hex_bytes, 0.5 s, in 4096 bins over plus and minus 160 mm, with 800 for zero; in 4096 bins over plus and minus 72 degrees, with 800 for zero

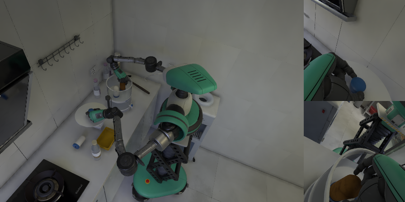R -132 1125 1254, 1 100 0, 85 -1 -53, 39, tips 15 10 124, 15 83 125, 6 44 71, -10 40 62, -21 39 57. L -293 1020 829, -45 58 68, 83 1 55, 17, tips 15 -24 124, 14 -69 125, 6 -45 63, -10 -43 56, -22 -42 51. Base. Camera 1366, 8 73 68, 99 -11 0

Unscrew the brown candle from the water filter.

8117F17188027FFCE39838008008008008008008007F38118017FD8247FB80280C800800800800800800F9C800800800800800800800800800800800800800800800800800800
